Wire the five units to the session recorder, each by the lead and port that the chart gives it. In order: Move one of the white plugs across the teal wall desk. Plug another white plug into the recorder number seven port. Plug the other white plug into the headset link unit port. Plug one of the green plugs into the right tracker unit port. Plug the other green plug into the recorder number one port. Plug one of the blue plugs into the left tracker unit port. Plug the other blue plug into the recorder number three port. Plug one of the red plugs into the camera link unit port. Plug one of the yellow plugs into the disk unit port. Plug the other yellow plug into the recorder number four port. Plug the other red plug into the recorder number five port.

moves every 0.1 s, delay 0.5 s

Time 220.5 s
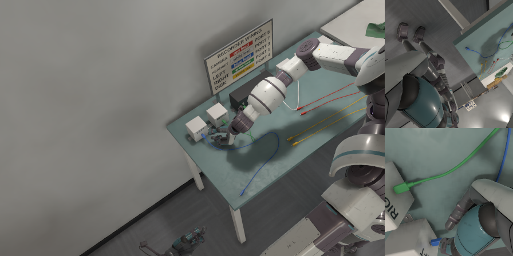C552 R459877521408528529524596483006t522539652i524576654m508554591e588792560 L448835378578459548467409475011t521464653i523420655m509446593e494784313

R493499498t499498501i499503501
R495500499t500499500i500502500
hold
Ri500501500
hold
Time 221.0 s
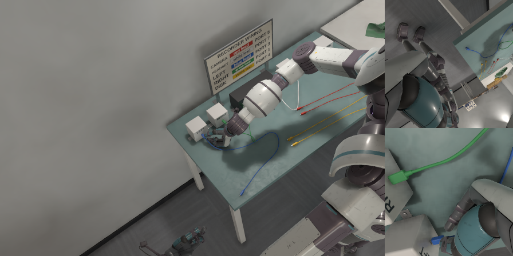C552 R454880521408528529524596483004t522540653i524574655m509554592e584793556 L448835378578459548467409475011t521464653i523420655m509446593e494784313

hold
R498502500499500502500t500503500i500497500
R496504500498500504500t500504500i501495500
R498503500498500503500t500504500i501494500
R500502501499500502500t500504500i501494500
R500502501499500502500t500503500i500494500
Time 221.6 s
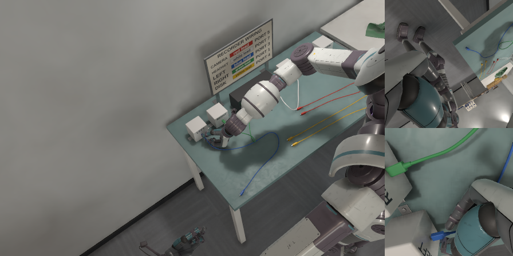C552 R451880520408528529524596483007t521539653i524578655m508554593e582793555 L448835378578459548467409475011t521464653i523420655m509446593e494784313

R500502501499500502500t500504500i500494500
R499502501t500503499i500495498
R499502501500500501500t501511497i502488496m500501498
Rt502517495i503482494m500500496
Rt502518494i503481493
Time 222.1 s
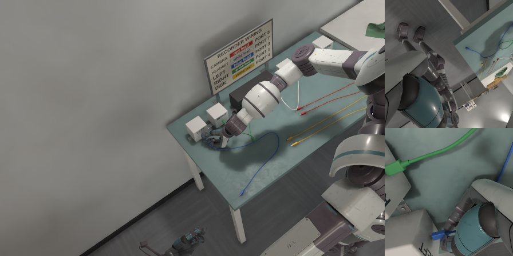C552 R450881520407525528520596480000t522543653i525571655m509554592e583794555 L448835378578459548467409475011t521464653i523420655m509446593e494784313

Rm500500496
R499500501m500500496
Rm500500496
R498499502501500499500m500500496
R497499503501500498500
